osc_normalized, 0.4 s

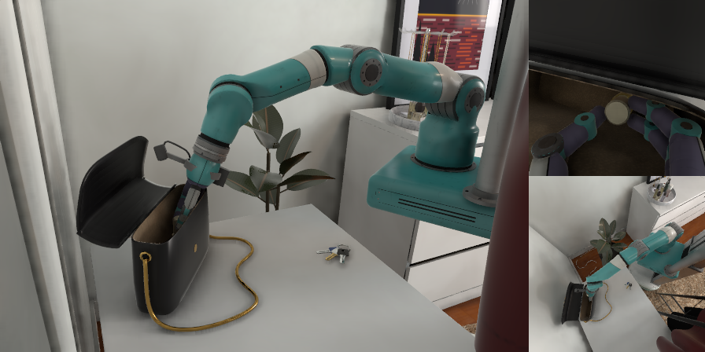R 392 565 84, 19 37 -91, 63 -76 -18, 17, tips 0 -16 122, 10 17 123, -10 15 123. Camera -84 1029 449, 51 -77 -39, -83 -56 3

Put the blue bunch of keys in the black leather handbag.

[0.000, 0.000, 0.000, 0.000, 0.000, 0.000, 0.54, 0.000, -0.010, 0.000, 0.000, 0.010, 0.001, 0.000, 0.010, 0.001]
